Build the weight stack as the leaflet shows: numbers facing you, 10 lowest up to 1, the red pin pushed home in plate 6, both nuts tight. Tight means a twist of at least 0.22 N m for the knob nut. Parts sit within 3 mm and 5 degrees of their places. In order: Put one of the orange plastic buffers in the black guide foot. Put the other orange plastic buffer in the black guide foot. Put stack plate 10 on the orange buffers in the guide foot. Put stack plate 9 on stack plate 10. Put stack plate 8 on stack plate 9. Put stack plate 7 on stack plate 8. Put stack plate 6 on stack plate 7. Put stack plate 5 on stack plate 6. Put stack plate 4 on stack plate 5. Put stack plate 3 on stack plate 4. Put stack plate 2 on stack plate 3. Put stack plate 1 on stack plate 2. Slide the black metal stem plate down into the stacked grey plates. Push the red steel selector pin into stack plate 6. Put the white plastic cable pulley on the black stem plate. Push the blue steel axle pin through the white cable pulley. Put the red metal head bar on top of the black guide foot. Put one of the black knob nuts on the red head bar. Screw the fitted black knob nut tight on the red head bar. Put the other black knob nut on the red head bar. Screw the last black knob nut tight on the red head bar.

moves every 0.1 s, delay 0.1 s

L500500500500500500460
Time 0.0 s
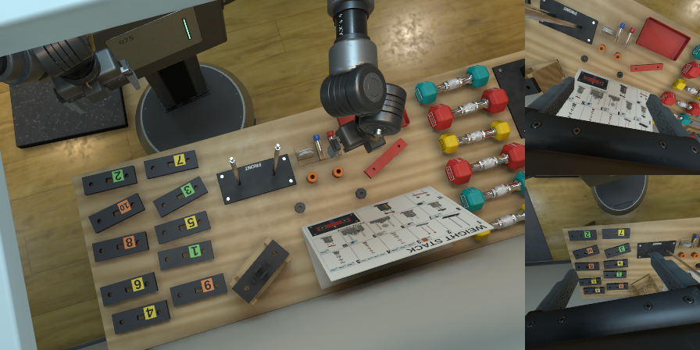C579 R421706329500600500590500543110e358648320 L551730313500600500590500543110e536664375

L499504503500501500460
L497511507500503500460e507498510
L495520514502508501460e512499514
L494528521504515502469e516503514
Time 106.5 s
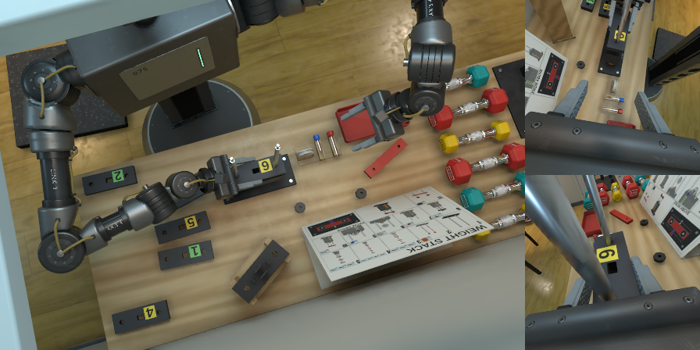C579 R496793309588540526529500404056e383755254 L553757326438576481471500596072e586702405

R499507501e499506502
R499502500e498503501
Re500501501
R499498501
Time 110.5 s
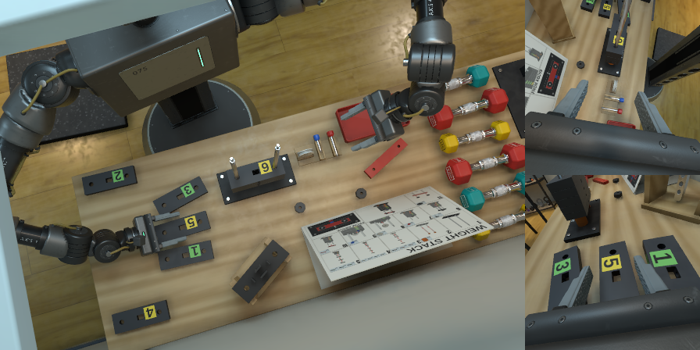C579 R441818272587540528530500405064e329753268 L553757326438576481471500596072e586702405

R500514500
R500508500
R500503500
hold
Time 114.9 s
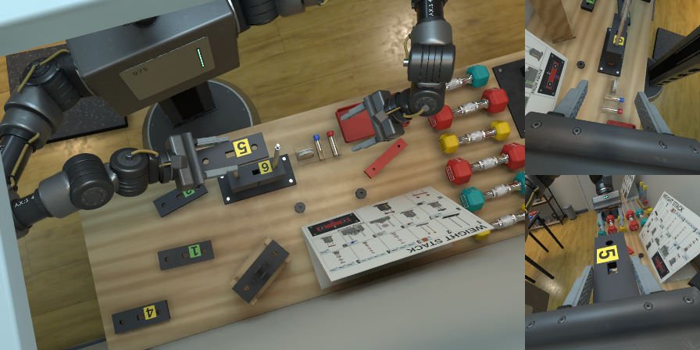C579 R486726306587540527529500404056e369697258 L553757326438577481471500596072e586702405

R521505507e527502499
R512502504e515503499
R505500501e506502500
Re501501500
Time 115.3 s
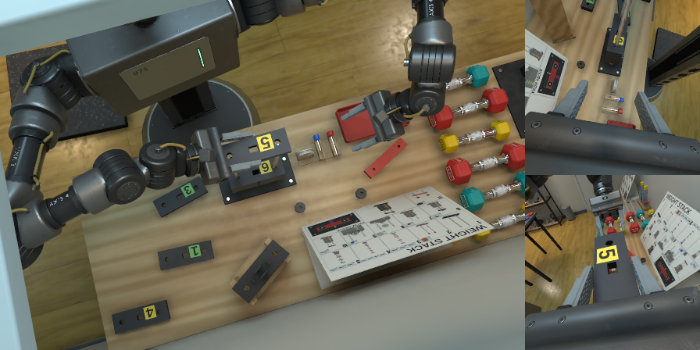C579 R496729309588540526529500404056e382698257 L553757326438576481471500596072e586702405

hold
hold
hold
R499498501500500498500
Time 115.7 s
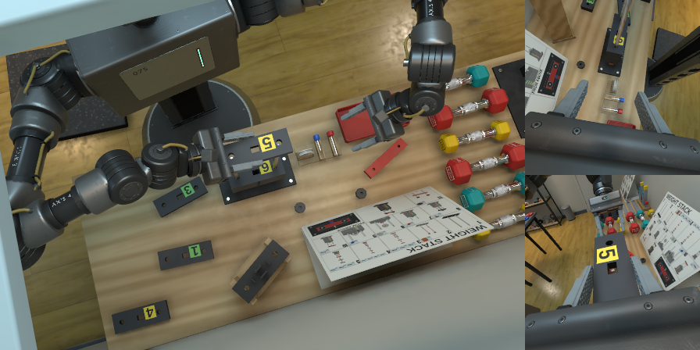C579 R497729309588540526529500404056e383698257 L553757326438576481471500596072e586702405

R498498501
hold
hold
hold
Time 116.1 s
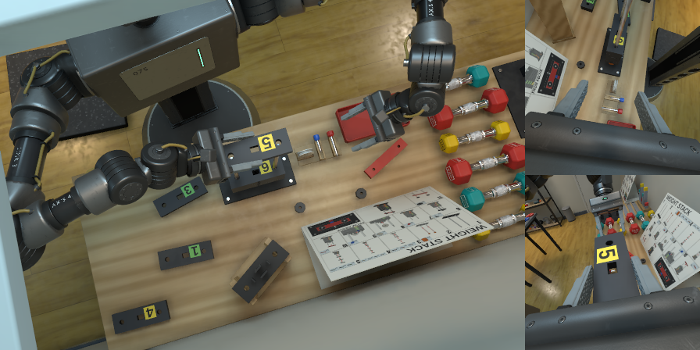C579 R496729309588539526529500404056e382699257 L553757326438576481471500596072e586702405

R499502501500500500500
R499507500500500501500
R499511500
R499513500
R499514501
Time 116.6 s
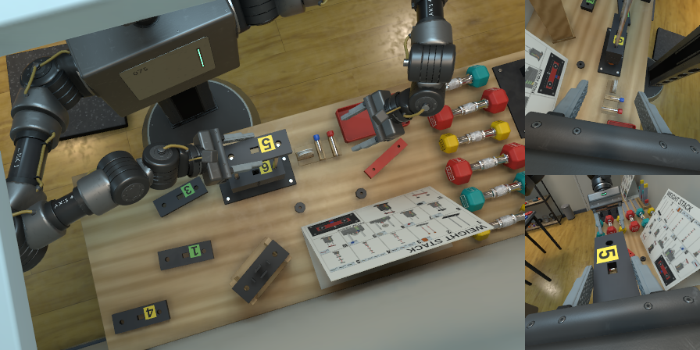C579 R496732309588541526529500404056e383700256 L553757326438576481471500596072e586702405

R499514501
R499510501e501508498
R498507501e500505499
R499502500e499503499
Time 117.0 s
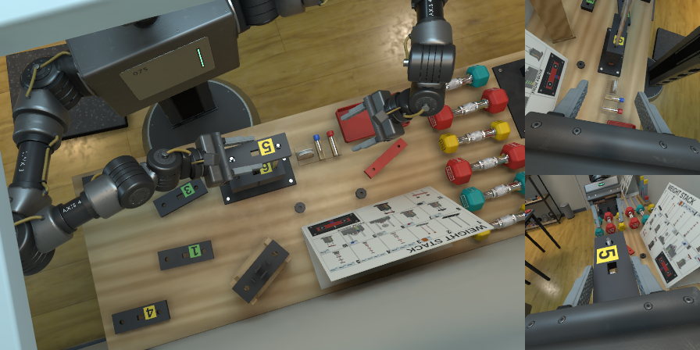C579 R496739309587541526529500404056e384705255 L553757326438576481471500596072e586702405

Re500502500
R499498500
hold
hold
R499502501
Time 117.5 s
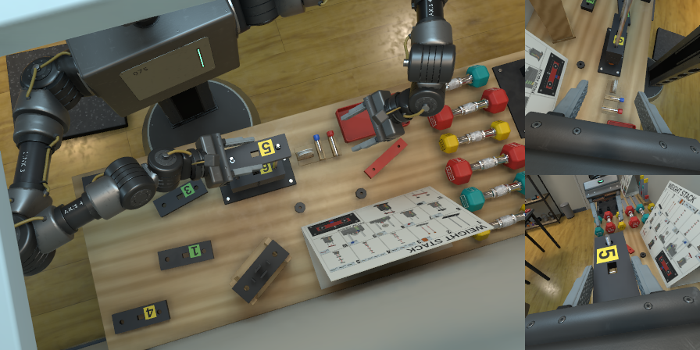C579 R496740309587541526529500404056e384706255 L553757326438576481471500596072e586702405

R499508501
R499519501
R499527500
R499539500
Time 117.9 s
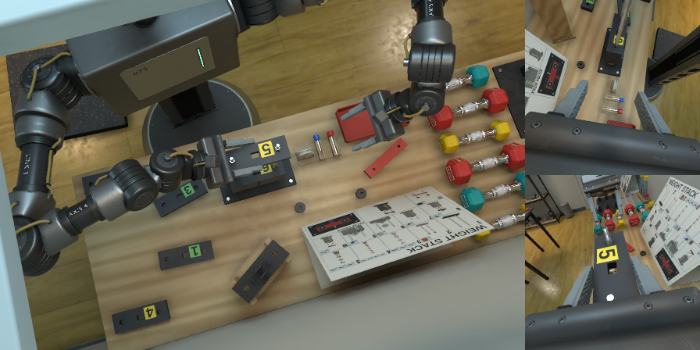C579 R497746309588541526528500404056e385709254 L553757326438576481471500596072e586702405

R499546500e502545494
R498551501e500546496
R498552501e498549498
R499551501e497552501
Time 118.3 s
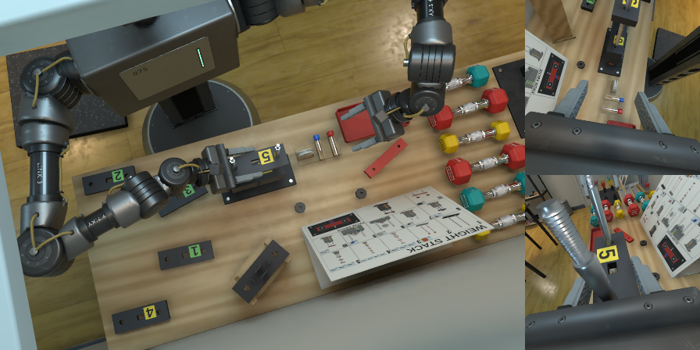C579 R496766309588541526529500404056e386727252 L553757326438576481471500596072e586702405

R499549500
R498542501
R498536501
R499524500
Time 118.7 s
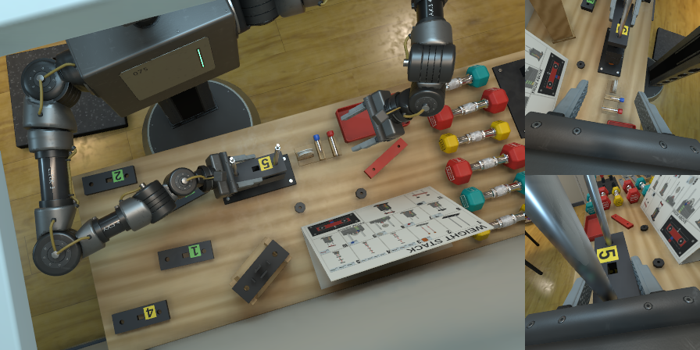C579 R496786309588541526529500404056e385747253 L553757326438576481471500596072e586703405

R499514501
R499507501
hold
R499499500
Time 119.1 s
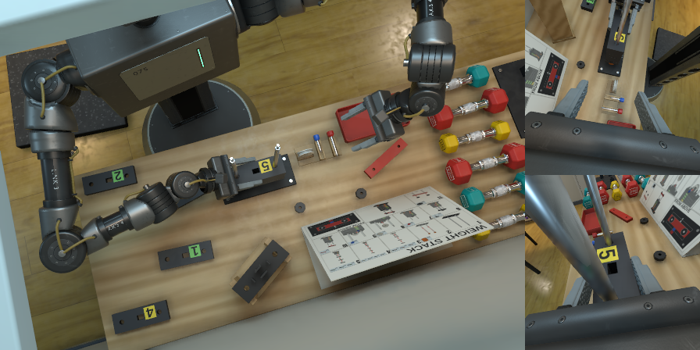C579 R496793309588541526529500404056e384755254 L553757326438576481471500596072e586703405

hold
hold
R499498500
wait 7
R500500500500500500516
hold
R499500501
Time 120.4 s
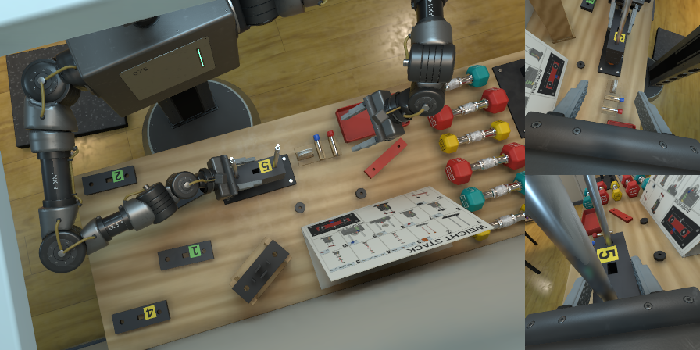C579 R496793309588540526529500404058e383756254 L553757326438576481471500596072e586703405

hold
R499499500
R499493499
R497486499
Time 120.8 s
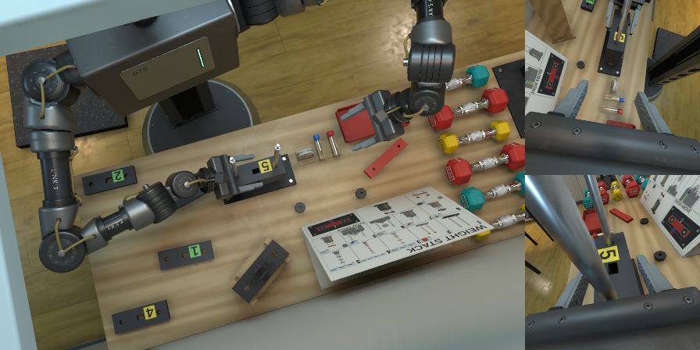C579 R496792309588541526529500404072e383756254 L553757326438576481471500596072e586703405

R489481495
R479481490
R465488483
R453498477
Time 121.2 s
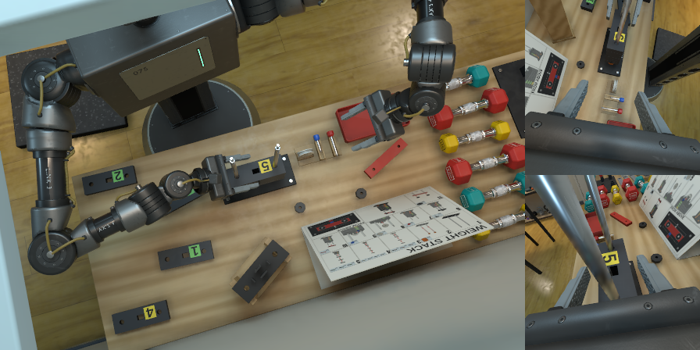C579 R492786307588541526529500404072e379750253 L553757326438576481471500596072e586703405

R446506473e432494509
R442510472
R442512472
R443512471
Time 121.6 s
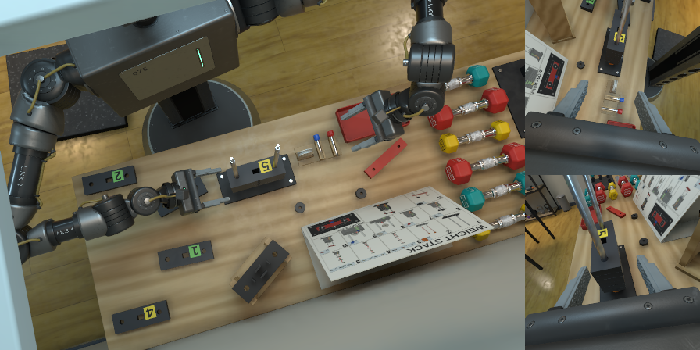C579 R471787296588541526528500404072e352747256 L553757326438576481471500596072e586703405

R446512469
R449512465500501500500e451489527
R456512458
R463510451
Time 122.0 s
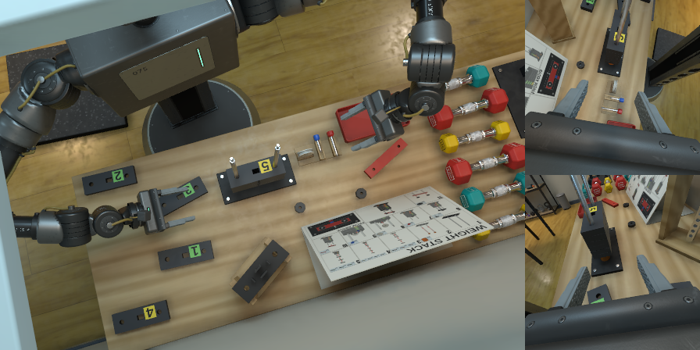C579 R448792283588540526528500404072e327744268 L553757326438576481471500596072e586703405

R471510445
R475510440
R477510438
R477509438
